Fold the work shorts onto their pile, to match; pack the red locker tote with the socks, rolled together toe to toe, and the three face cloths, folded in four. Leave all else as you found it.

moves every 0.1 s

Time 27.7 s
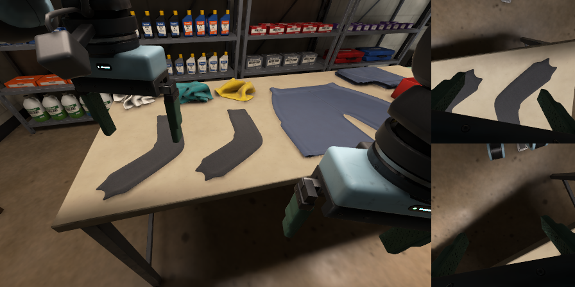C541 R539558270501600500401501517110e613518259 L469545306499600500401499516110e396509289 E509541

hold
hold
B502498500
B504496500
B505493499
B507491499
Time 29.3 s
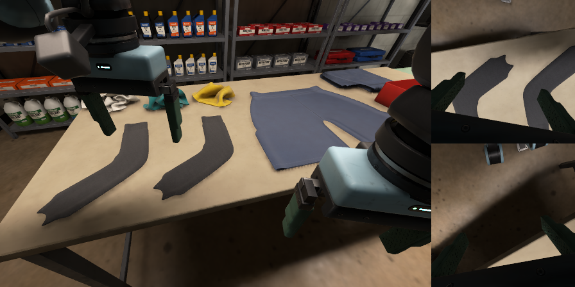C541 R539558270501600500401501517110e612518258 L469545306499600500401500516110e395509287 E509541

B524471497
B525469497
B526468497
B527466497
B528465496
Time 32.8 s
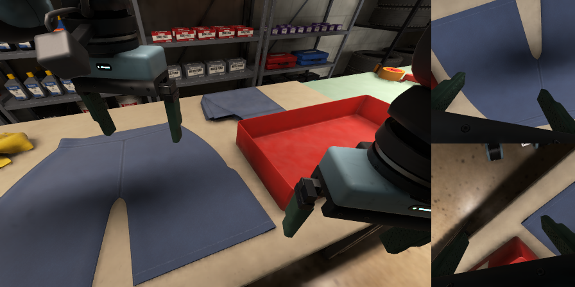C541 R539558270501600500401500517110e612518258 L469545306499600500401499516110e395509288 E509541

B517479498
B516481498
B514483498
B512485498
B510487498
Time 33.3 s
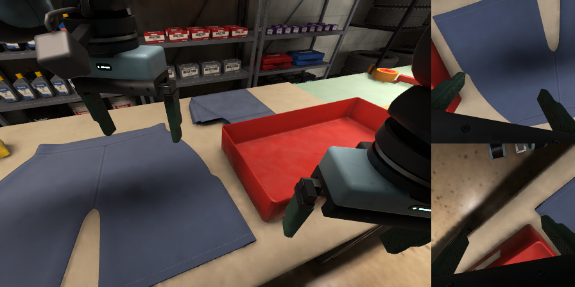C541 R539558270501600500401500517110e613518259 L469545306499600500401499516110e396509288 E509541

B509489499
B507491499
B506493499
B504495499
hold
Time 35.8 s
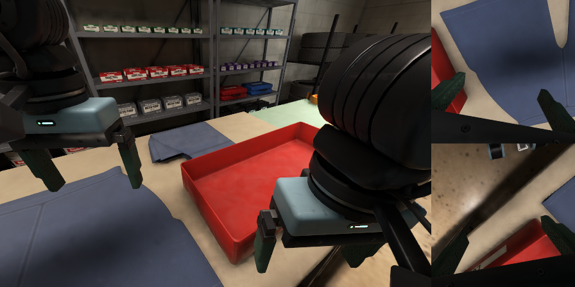C532 R530563276501600501400501497110e605522280 L454550298499600500400499496110e386514266 E497532

Re501494499 Le499493499
Re501495500 Le498494500
Re501493499 Le498491499
Re502492499 Le498490499
R500501500e502491499 Le498490499
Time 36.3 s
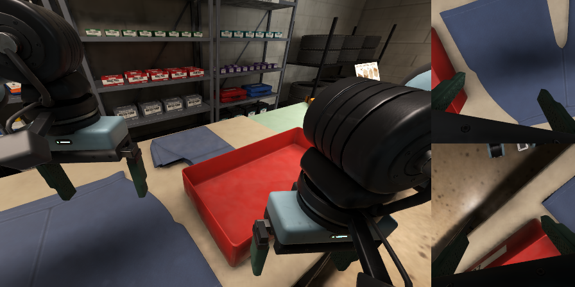C532 R530571278501600501400501497110e605526281 L454557300499600500400499496110e385517267 E497532

Re501491499 Le498489499
Re501492499 L500502500e499490500
Re501491499 Le499489500
Re501489499 Le499488500
Re501488498 L500500501e499486499
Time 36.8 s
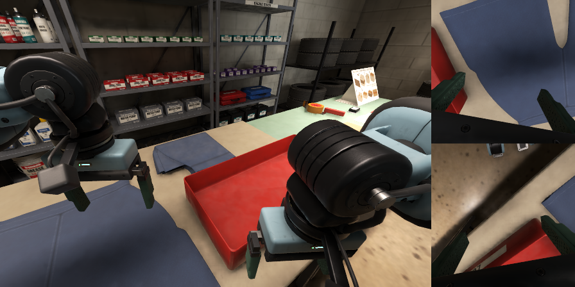C532 R530582281501600501400501497110e606531284 L454568303499600500400499496110e384522270 E497532

Re501489498 Le500486499
Re501489498 Le500487499
Re501489498 Le500487499
Re500488497 L500500500e500486498
Re500488497 Le501486498
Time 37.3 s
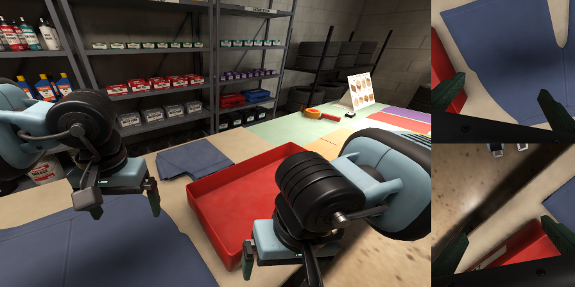C532 R530594285501600501400501497110e606537287 L453580307499600500400499496110e384526273 E497532

Re500489497 L500500500e501488499
R500499500e500491497 L501499500e501490499
Re501492497 L500499500e502492498
L500500499e500496499
R500498500 Le500497499
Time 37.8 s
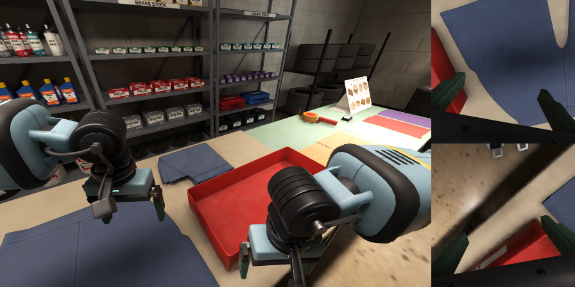C532 R530602289501600500400501497110e605541289 L453588310499600500400499496110e384530276 E497532

L500499500
hold
hold
E504503
E523520
E550543
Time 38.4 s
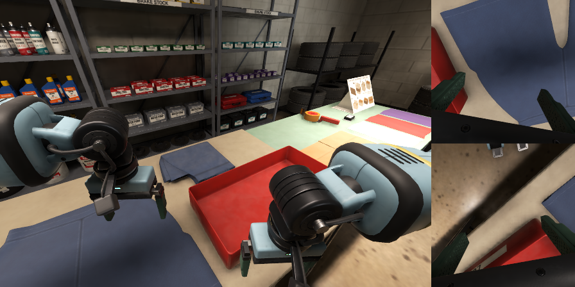C533 R531601288501600500400501499110e607540287 L455588311499600500400499498110e386529279 E499533

E572562
E574564
E554546
hold
R500500500
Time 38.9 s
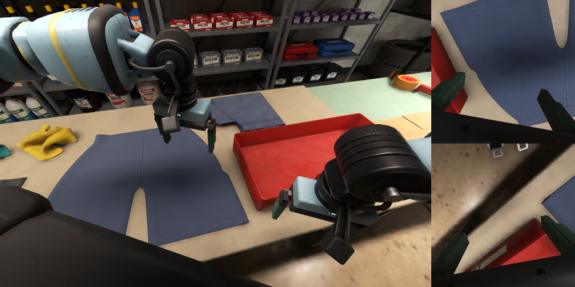C548 R548596278501600500404501529110e620535254 L482582323499600500404499528110e406523312 E516548

hold
hold
hold
hold
R496500501501499500500 L498500507500498500500
R493500502501497500493 L496500516501497500493
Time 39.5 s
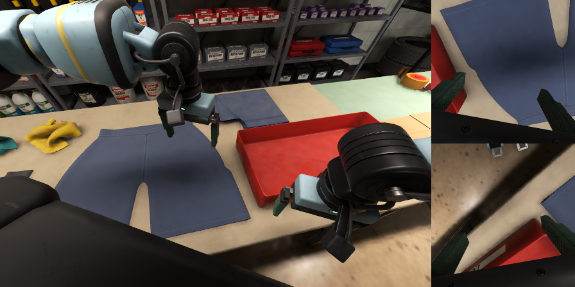C549 R548595278501600501405500530110e620534252 L484582326499600500404499529110e408523315 E517549

R488500502502495501500 L494501524502495500500
R485500503502493501493 L492503530502493501492
R484500503503492501500 L491505536503492501500
R483501504503491501494 L491506539503492500494e501502501
R482501504503491501500 L491508538503492500500
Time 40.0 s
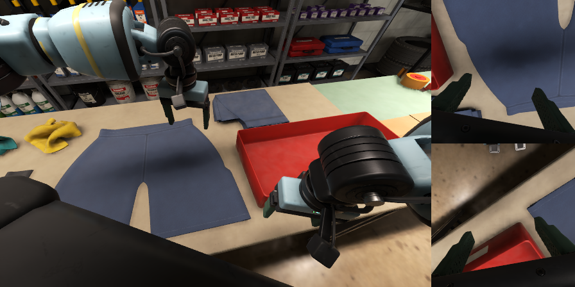C549 R540596279499600505401498516091e615535258 L480584343498600504401498516092e408525315 E517549

R482501504503491501495 L491509538504491501494
R483502504503491501500 L491512536504491501500
R485502504503491501494 L492512536504491500494
R485502504503492501500 L492514535503491500500
R485502504503491501494e490498508 L492515534503491501495
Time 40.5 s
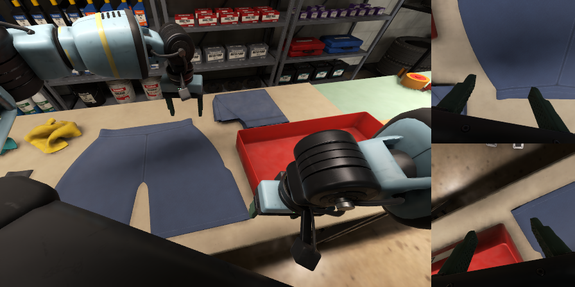C549 R531597282496599510400496500075e609536264 L475591363496599510400496499075e411529317 E517549

R486503504504491501500 L492516532504492501500
R487504504504491501495 L492516532504492501494
R487505503503491501500 L492517531503491501500
R487505504503492501495 L493517530503491500496
R488507504502493501500 L493518530503493500500
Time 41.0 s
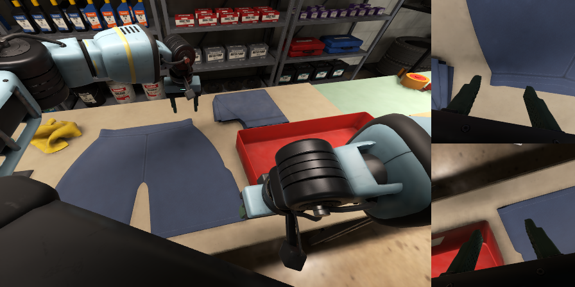C549 R524599284492599516401495484064e604537267 L471600379493599514402495483065e418534320 E517549

R489510505502495501497 L493520530503495500497
R491519509501497500500 L493524530
R492529512 L494528528501499500500
R493535512 L496530520
R495534511 L498529511
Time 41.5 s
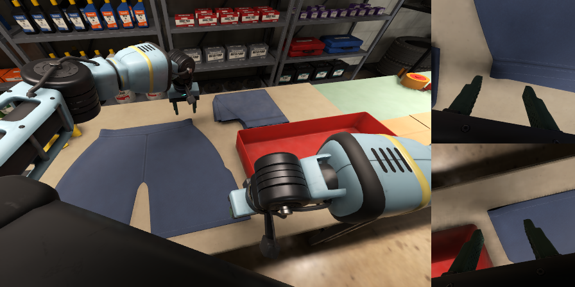C549 R519613289492598516402495480061e599545271 L468614393492598516402495479062e428544322 E517549

R497531508501500501500 L499527505
R499526505 L500523501500500500497
R500520503 L500517500500500500497
R500514502 L500512500
R500507500 L500507500
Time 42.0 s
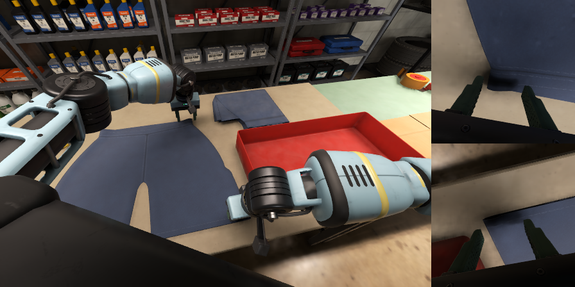C549 R519624292491598516402495480061e598553271 L468624393492598516402495480059e432550322 E517549

R500502500
hold
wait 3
R500502500 L500502500
R500504500 L500504500
R500506500 L501506500
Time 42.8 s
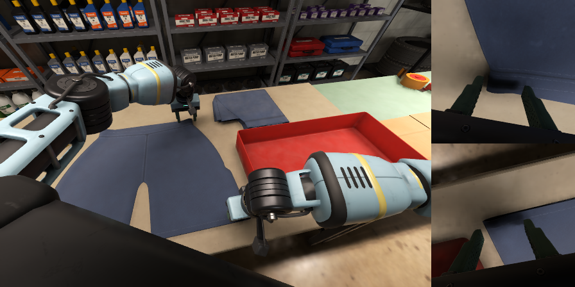C549 R519625292491598517402495480061e598554271 L468625393492598516402495480059e432551322 E517549

R500506500 L501505500
R500505500 L500505500
R500504500 L499505500
R500503500 L500504500
hold
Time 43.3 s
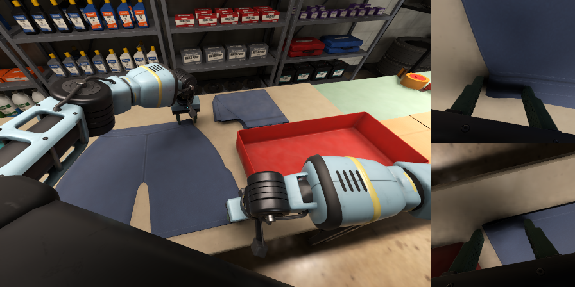C549 R519628292491598517402495480061e597555271 L468628393492598516402495480059e433553321 E517549

R500501500 L500500500
hold
hold
L500502500
L500503500
hold
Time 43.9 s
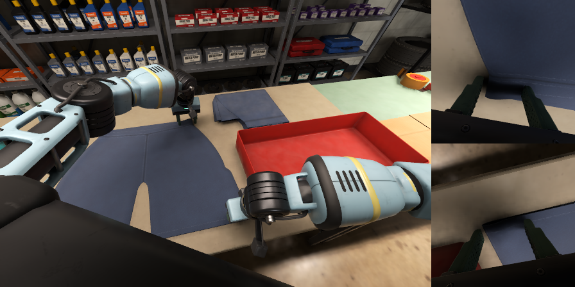C549 R519628292492598517402495480061e597555271 L468628393492598516402495480059e433553321 E517549

hold
hold
R498501500499500500492 L499500500500500500494
R497501499499500500485 L497501500500500500488
R496501499 L496501500
R495502499500500501490 L496500500500500500490
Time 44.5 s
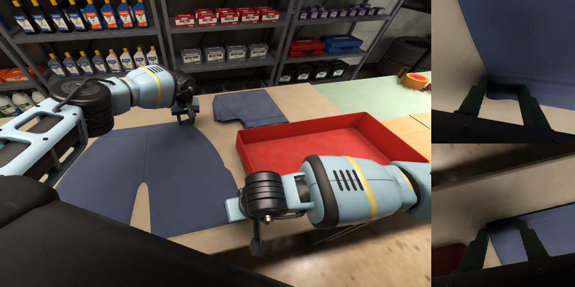C549 R518628292492598516402495480046e596555272 L467629393492598516402495480047e432553321 E517549

R495501500500500500490 L496500499500500500490
R496500499500500500496 L497500499500500500495
R497500499 L497501499
R497500499500500500491e497497502 L496501500500500500492
R496500500 L496501500
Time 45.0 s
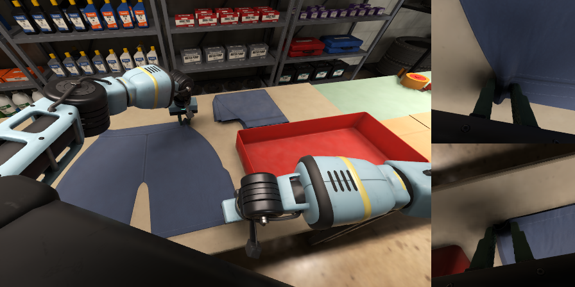C549 R516628291492598516402495480024e594556273 L465629393492598516402495480024e430553321 E517549

R496500500500500500495 L496500500500500500494
R497501499 L496501499
R497500499500500500492 L496501499500500500492
R496500499 L497501499
R496501499500500500495 L497501500500500500497
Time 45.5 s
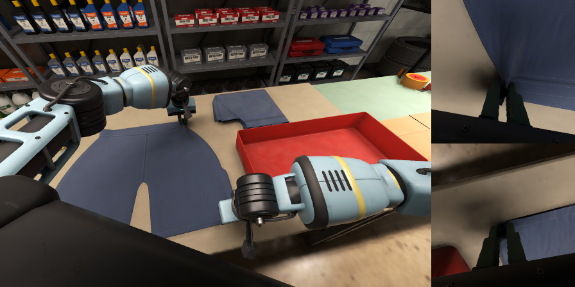C549 R514628291492598516402495480012e593556274 L464629393492598516402495480011e428553321 E517549

R497501500 L496501500
R497501500500500500495 L496501500
R496501499 L496501500
R496501499 L496501499
hold
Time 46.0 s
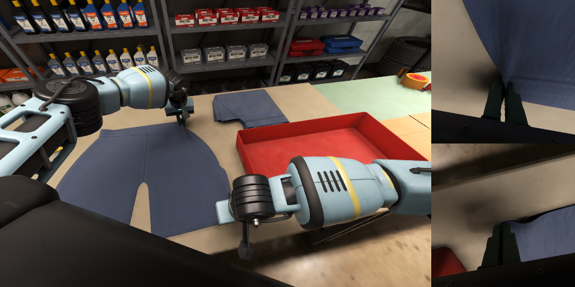C549 R513628291492598517402495480002e591556275 L462629392492598516402495480007e426552321 E517549

hold
hold
R500497500 L499499501501500500500
R499492499499500500500 L499496500503500499500
R499486500498500499500 L498492500504500499500e487489499
R498482500 L497489500505501498495
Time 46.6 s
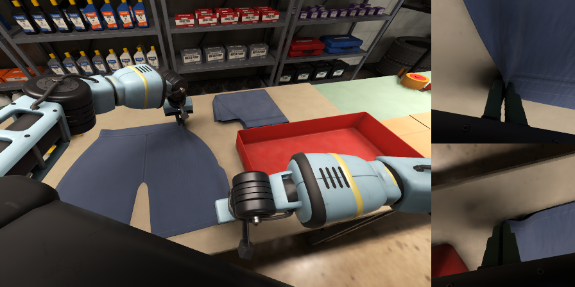C549 R512625290492599515402495480002e591554275 L461627392493598519402497480007e423550321 E517549

R498479500498500499500 L497487500506501498500
R498477499498500499500 L496486500506501498500
R497476500498500498500 L496486500506501498500
R496477500498500498500 L495486500507501497500
R496477500497500498500 L495487499508502496500
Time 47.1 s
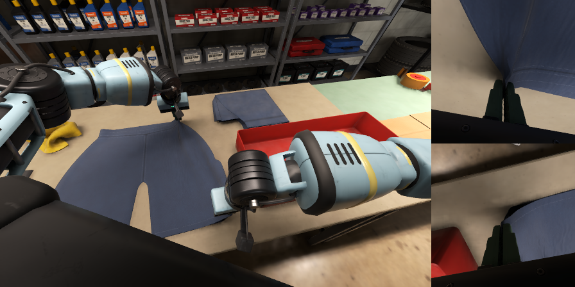C549 R511613290494599512402497480002e589547276 L459620392497595530402503481005e412545319 E517549

R496477499496500499500 L494486499508503495500
R495477499496500498500 L494486498508503495500
R495477499496500498500 L493487498508503494500
R494477500496500498500 L491487499508503494500
R493478499496500498500 L490487499508503495500
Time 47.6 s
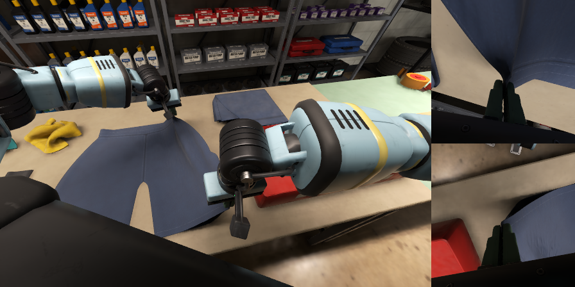C549 R508600290497600505402498480002e585540278 L455613391508590544402515488005e399542314 E517549

R493480499497500498500 L491489499508502496500
R495484500497500498500 L492491499506502496500
R496488500 L494493499505502497500
R497491500499501499500e497490500 L495495499503501498500
Re497494500 L498498500502501499500
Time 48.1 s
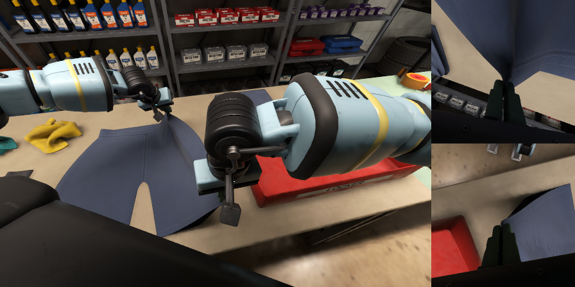C549 R505592290500600501402500481002e581535279 L452608390515584552403522493005e390542309 E517549

hold
L500501500
hold
hold
hold
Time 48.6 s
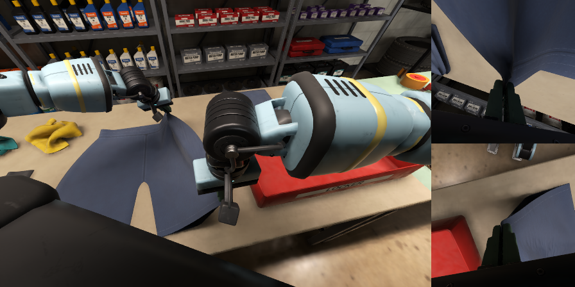C549 R505592290500600501402500481002e581535279 L451608390516584553403522494005e390542309 E517549

B500501500
B498503499
B495508499
L499500500 B492514498
B489519497
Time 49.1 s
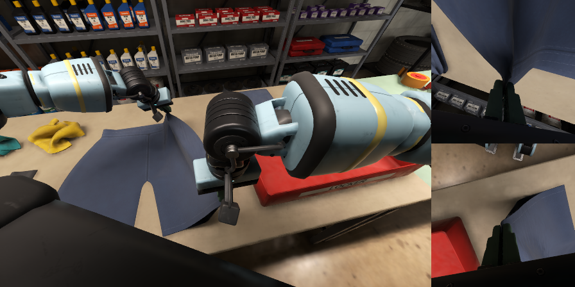C549 R505592290500600501402500481002e582535280 L451608390516584553403522494005e391542309 E517549

L498501500500500499500 B487523496
B485527495
B483530495
B481533495
B480535494
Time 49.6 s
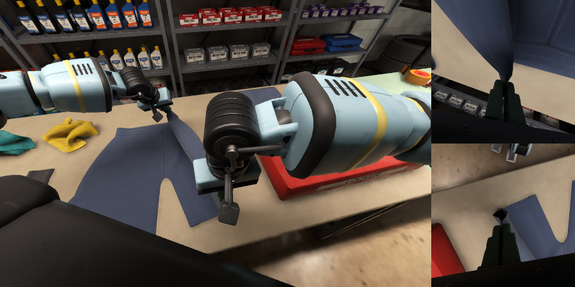C549 R505592290500600501402500481002e583535280 L451609390516584552403523494005e392542309 E517549

B479537494
B479538494
B479537494
B480536494
B480534494
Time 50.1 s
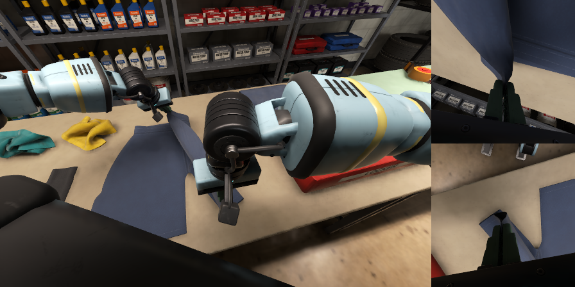C549 R505592290500600501402500481002e583535280 L452609390516584552403523494005e392542309 E517549

B482532494
B483530495
B485526496
L500500501 B488522497
B491517497
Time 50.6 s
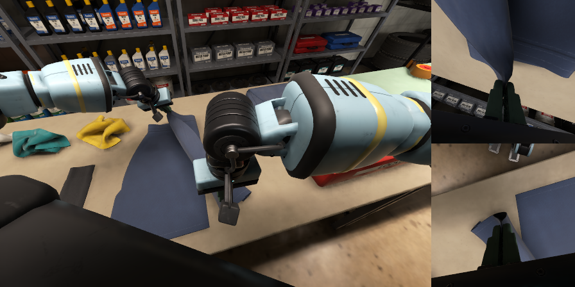C549 R505592290500600501402500481002e582535280 L452608390516584552403523494005e391542309 E517549

B493512498
B496506499
hold
hold
hold
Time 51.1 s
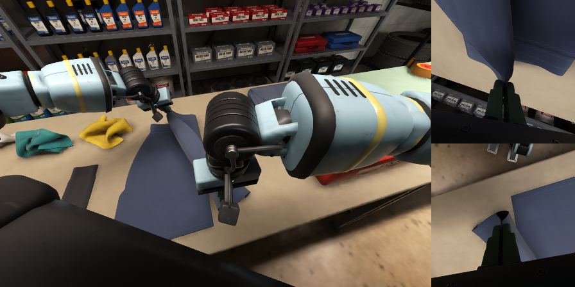C549 R505592290500600501402500481002e581535279 L451608390516584552403523494005e390542309 E517549

hold
hold
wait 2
L501500500
R500500500 L501500500
L502500501 B499502500
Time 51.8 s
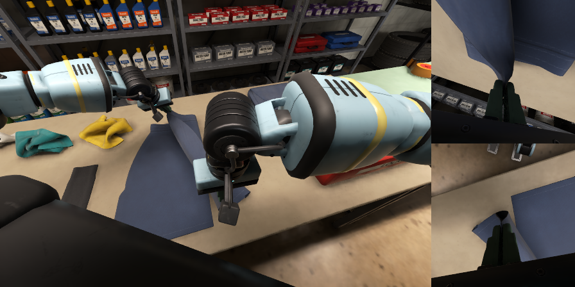C549 R505592290500600501402500481002e581535279 L452608390516584552403523494005e390542309 E517549

L503500501 B498503500
L504500501 B498504500
L505500501 B497504500
L506500502 B496505500
L507500502 B496506500
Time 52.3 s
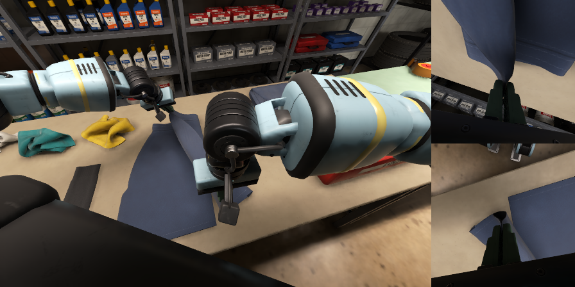C549 R505593290500600500402500481002e581535279 L454609391516584552403523494005e392542310 E517549

L508500502 B496507500
L509501503 B495508500
L510500503 B495509500
L511499503 B494509500
L511500503 B494510500
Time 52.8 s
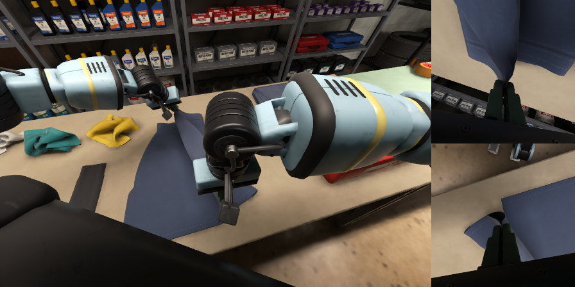C549 R505593290500600500402500481002e581535279 L459608392516584552403523494005e396542312 E517549

L512501503 B493511500
L513500504 B493511500
L513500504 B493511500
L515499504 B493512500
L515499504 B492513499
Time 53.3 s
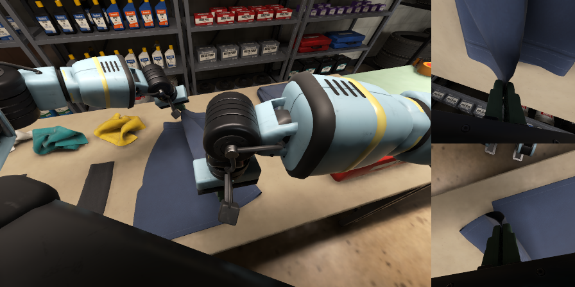C549 R505593290500600501402500481002e581535279 L466609394516584552403522494005e402543315 E517549

L515500504 B491514499
L515500504 B491514500
L516500504 B491514500
L516500505 B491514500
L517500505 B491514500
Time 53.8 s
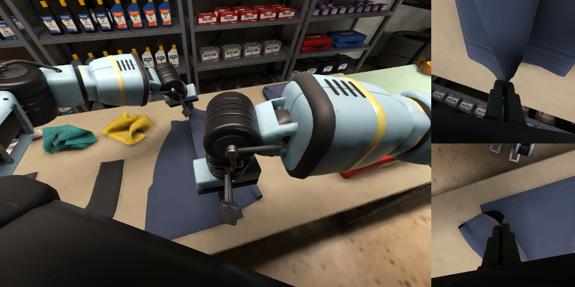C549 R505593290500600501402500481002e581535279 L475609396516584552403523494005e410543318 E517549

L517500505500500500500 B491514500
L517500504 B491515500
L517500504 B491515500
L517500505 B491515500
L517500505 B491515500
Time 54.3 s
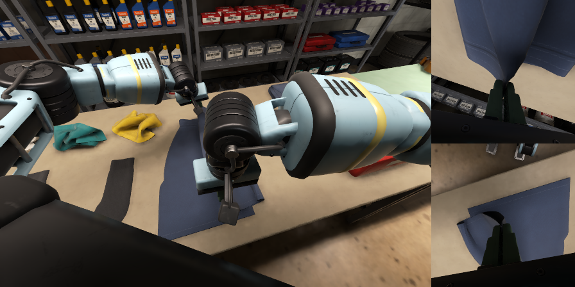C549 R505593290500600501402500481002e581535279 L484609399516584552403522494005e419544320 E517549

L517499505 B491515500
L516499505 B491514500
L516500505 B491514500
L517500504 B491514500
L516500504 B491514499
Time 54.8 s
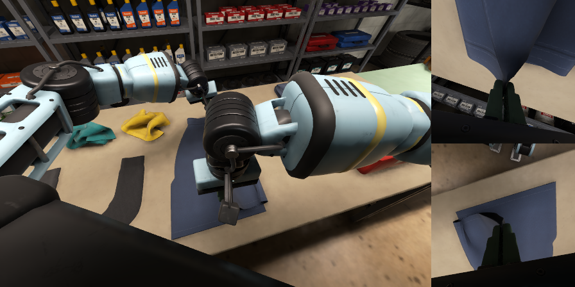C549 R505593290500600501402500481002e581535279 L493608401516584552403522494005e428545322 E517549

L515500505 B492513499
L515500504 B492513500
L515500504 B492512500
L513500504 B492512500
L513499504 B493511500
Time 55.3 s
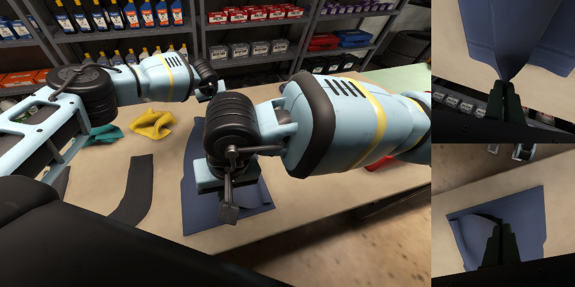C549 R505593290500600501402500481003e581535279 L501609403516584552403522494005e437547322 E517549

L512500504 B493511500
L511501504 B494510500
L511501503 B494510500
L510500504 B495509500
L509500503 B495508500
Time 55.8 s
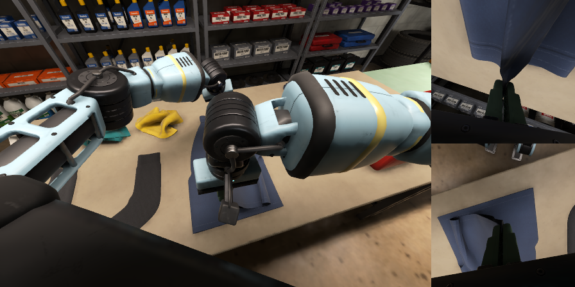C549 R505593290500600501402500481003e580535279 L507609405516584552403522494005e445548321 E517549

L508499503 B495507500
L508500503 B496506500
L507499503 B497506500
L505500503 B497505500
L504500503 B497504500
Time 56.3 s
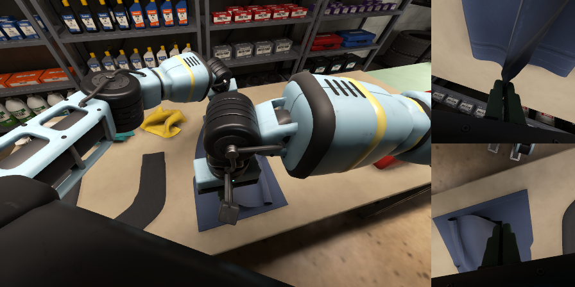C549 R505593290500600501402500481003e581535279 L511609406516584552403522494005e451549320 E517549

L503500502 B498503500
L502499502
B500501500
hold
L500500502
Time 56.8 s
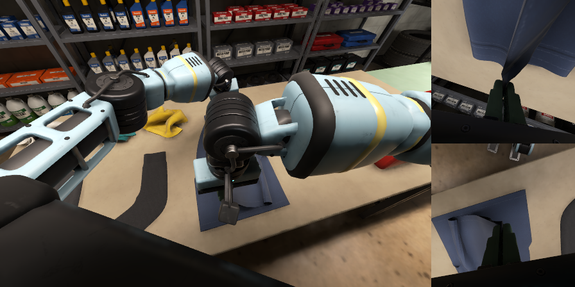C549 R505593291500600501402500481003e581535279 L512608406516584552403522494005e452549320 E517549

hold
L500500501
hold
hold
hold
R500500500500500500500 L500500500
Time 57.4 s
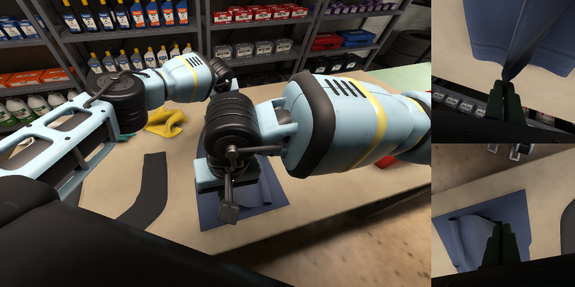C549 R505593291500600501402500481003e581535279 L512608406516584552403522494005e453549320 E517549

R499501500
R498504498500500499500 L498502500
R495509496500500498500 L495504499500501499500
R493513495500499497500 L493506499501501498500
R492516495499499496500 L492508499501501497500
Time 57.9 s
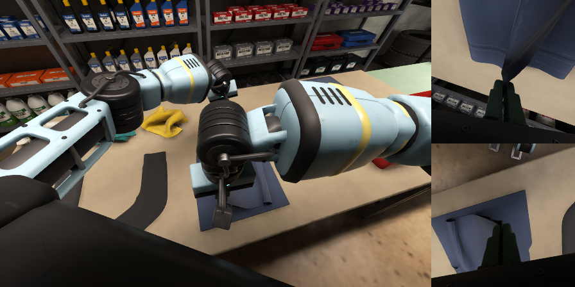C549 R504596290503600502402503481003e578536280 L511610405517583552403524495005e449550321 E517549

R491519495500499495500 L493509498501501497500
R491520494500499495500 L492510497501501497500
R491521494500499495500 L492510497501501497500
R492521495500499495500 L492510498501501497500
R492521495500500495500 L493509498501501497500
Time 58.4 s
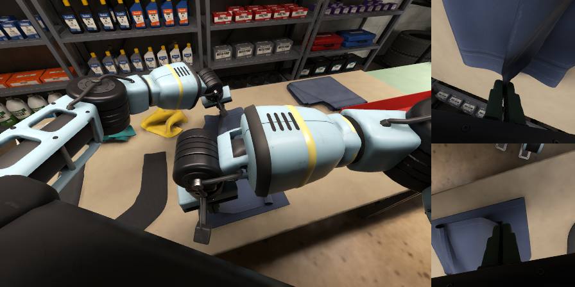C549 R499606288512599503403512479003e568540283 L507615403522582553404528497005e441552321 E517549

R492521495501500495500 L493509498501501497500
R493522494501499495500 L493510498501501497500
R493522495501499495500 L493510498501501497500
R493522495500499495500 L494510498501501496500
R494520495500499495500 L495509499
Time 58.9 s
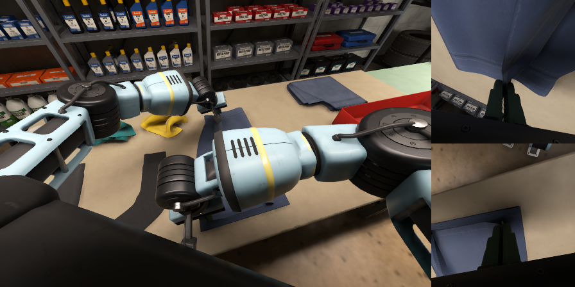C549 R495618286521598505405521479003e558545283 L504620402528580553406534499005e435555321 E517549

R495518496501499495500 L495509499501501497500
R496514496501500496500 L497506500
R497511497500500497500 L497504500501500498500
R498507497 L498502501
L499502501
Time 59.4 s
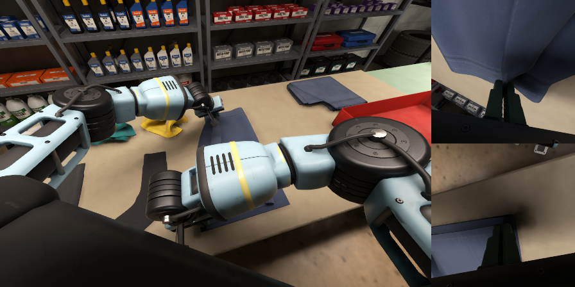C549 R493624286527596507406527479003e552548283 L502624401531579553407536500005e432557321 E517549

R500501498
hold
hold
R500501498499500500510
R500501498499500500504
R500500498499500500505 L500499501500500500510
